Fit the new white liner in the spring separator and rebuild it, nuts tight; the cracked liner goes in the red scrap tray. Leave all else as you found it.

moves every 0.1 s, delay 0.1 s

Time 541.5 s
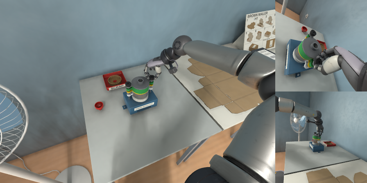C548 R518601363500600500409500542016t512524604i521553605m504554605r492534549e581549295 E478548

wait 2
R499499500500514500500
R499499500500529500500r500501500e503487490
R499498500500540500500
R500499501501545500500
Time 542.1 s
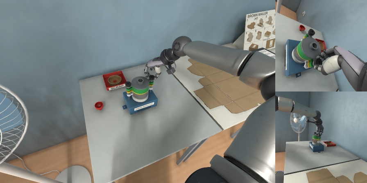C548 R518601363500600500415500552016t510524604i521553605m504554605r492535547e581548294 E478548

R500498501501546500500
R501498502501547500500e465447488
R502498502501547500500t519546466i495476487m499472483r500501499
R503498502501547500500
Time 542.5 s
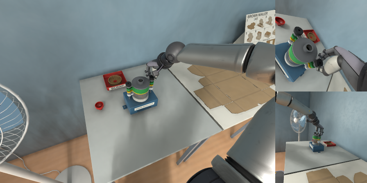C548 R518602363501600500449501586014t501526602i521549604m505556605r492536547e576535290 E478548

R504498501501547500500t523545466e443460494
R504498500501545500500t524545465e446470497
R504498500501534499500
Rt525545465i495477487m498471482
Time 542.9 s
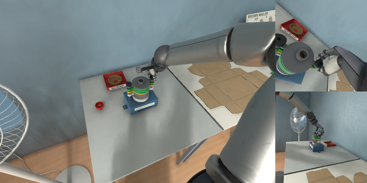C548 R518601363499600500497500600013t499526602i520549604m506556605r492537546e560521287 E478548

R504498499500509499500
Rt525546463i495476486
R504498499
hold
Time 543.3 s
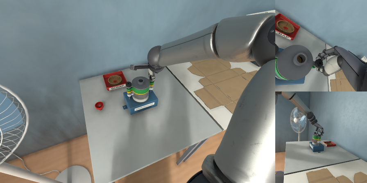C548 R518602363500600501513499599014t502526602i521549604m505556605r492537546e554519287 E478548

Ri494474484
hold
Rt520546463i493471483m500472483
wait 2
R502498500500506500500
R502498500500511500500
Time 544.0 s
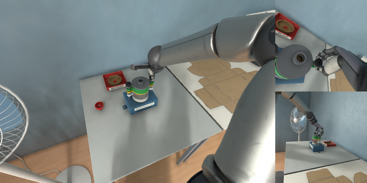C548 R518602363500600501513499599015t505526603i522551605m504555605r492537546e554519287 E478548

R502498499500515499500
R502498499500517499500i494470482m500473483
R502498499499517499500
R502498499500517500500
